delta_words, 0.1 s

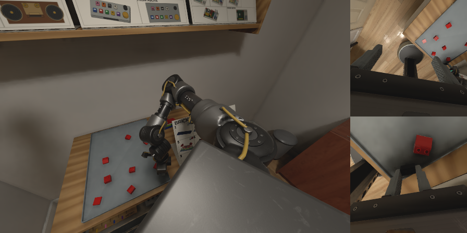R -65 647 289, 0 100 0, -5 0 100, 30. L -544 208 76, 0 100 0, 58 0 81, 110. Base. Head -54 41. Camera 691, 0 66 75, 100 0 0

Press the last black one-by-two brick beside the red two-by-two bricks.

R left 5 up 23 away 5 tipaway 0 close 30 L right 0 B500500500 E501500
